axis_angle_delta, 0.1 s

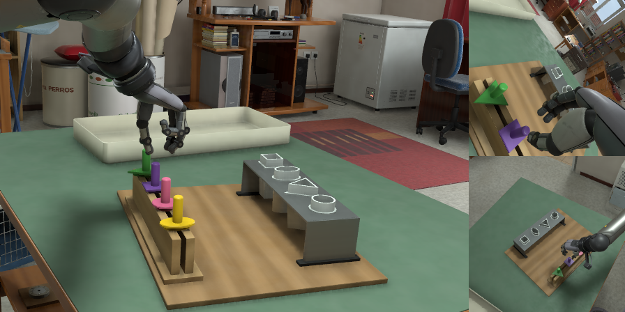R 428 -28 146, 0 0 -100, 96 29 0, 23, tips 13 21 104, 20 57 105, 5 57 105, -8 34 56. Base. Camera 223 -959 432, 32 90 -30, 95 -32 6

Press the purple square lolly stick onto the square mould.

position: -0.8 0.0 -0.1; rotation: 0.14 0.07 0.99 0.3; gripper: 2.4; thumb: 0.0 0.0 0.0; index: 0.0 0.0 0.0; middle: 0.0 0.0 0.0; ring: 0.0 0.0 0.0
base: 0.0 0.0 0.0
